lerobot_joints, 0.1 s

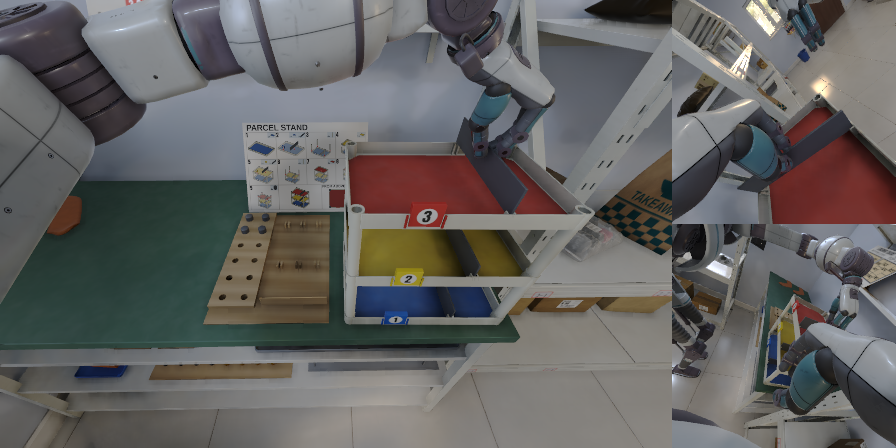R joints 7 74 59 113 122 -107 -41, 401 -527 402, 0 0 -100, 34 94 0, 33, tips 21 31 153, 29 85 155, 6 85 154. L joints 126 14 -82 97 95 -55 -9, 634 -276 389, 22 -10 -97, 3 100 -9, 0, tips 21 -47 152, 33 -65 155, 9 -65 154. Torso joints 451. Base. Head -1 42. Camera 214 -1 595, 74 -1 -67, -2 -100 0
{"right_j1.pos": 7.4, "right_j2.pos": 73.8, "right_j3.pos": 58.8, "right_j4.pos": 113.4, "right_j5.pos": 122.1, "right_j6.pos": -106.9, "right_j7.pos": -41.0, "right_grip.pos": 28, "right_thumb_x.pos": 20.9, "right_thumb_y.pos": 31.3, "right_thumb_z.pos": 152.7, "right_index_x.pos": 29.4, "right_index_y.pos": 84.9, "right_index_z.pos": 154.7, "right_middle_x.pos": 5.9, "right_middle_y.pos": 85.2, "right_middle_z.pos": 154.3, "left_j1.pos": 126.3, "left_j2.pos": 13.7, "left_j3.pos": -82.2, "left_j4.pos": 96.6, "left_j5.pos": 95.0, "left_j6.pos": -55.3, "left_j7.pos": -9.5, "left_grip.pos": 0, "left_thumb_x.pos": 21.3, "left_thumb_y.pos": -46.7, "left_thumb_z.pos": 152.4, "left_index_x.pos": 32.7, "left_index_y.pos": -64.9, "left_index_z.pos": 154.8, "left_middle_x.pos": 9.2, "left_middle_y.pos": -65.1, "left_middle_z.pos": 154.0, "t1.pos": 451.3, "forward.pos": 0.0, "left.pos": 0.0, "turn_left.pos": 0.0, "pan.pos": -0.9, "tilt.pos": 42.0}

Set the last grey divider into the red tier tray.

{"right_j1.pos": 7.4, "right_j2.pos": 73.8, "right_j3.pos": 58.8, "right_j4.pos": 113.4, "right_j5.pos": 122.1, "right_j6.pos": -107.0, "right_j7.pos": -41.0, "right_grip.pos": 28, "right_thumb_x.pos": 20.9, "right_thumb_y.pos": 31.3, "right_thumb_z.pos": 152.7, "right_index_x.pos": 28.9, "right_index_y.pos": 84.8, "right_index_z.pos": 154.0, "right_middle_x.pos": 5.9, "right_middle_y.pos": 85.3, "right_middle_z.pos": 154.3, "left_j1.pos": 125.7, "left_j2.pos": 13.4, "left_j3.pos": -81.8, "left_j4.pos": 95.8, "left_j5.pos": 96.0, "left_j6.pos": -55.7, "left_j7.pos": -10.5, "left_grip.pos": 0, "left_thumb_x.pos": 24.5, "left_thumb_y.pos": -72.3, "left_thumb_z.pos": 141.5, "left_index_x.pos": 30.6, "left_index_y.pos": -51.1, "left_index_z.pos": 148.7, "left_middle_x.pos": 7.6, "left_middle_y.pos": -52.7, "left_middle_z.pos": 147.6, "t1.pos": 451.3, "forward.pos": 0.1, "left.pos": -0.1, "turn_left.pos": 0.0, "pan.pos": -0.8, "tilt.pos": 42.0}
